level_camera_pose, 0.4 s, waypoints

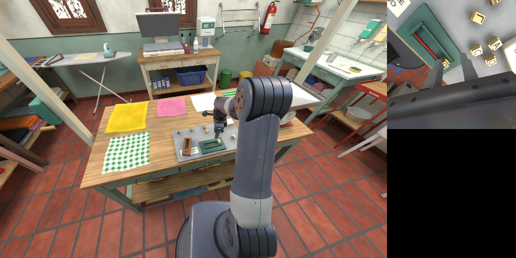R 140 605 509, 0 100 0, 8 0 100, 35. Base. Camera 699, 0 74 67, 100 0 0
R535651377500600500508500600035 B500500500

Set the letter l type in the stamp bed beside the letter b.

R528651389500600500559500581034
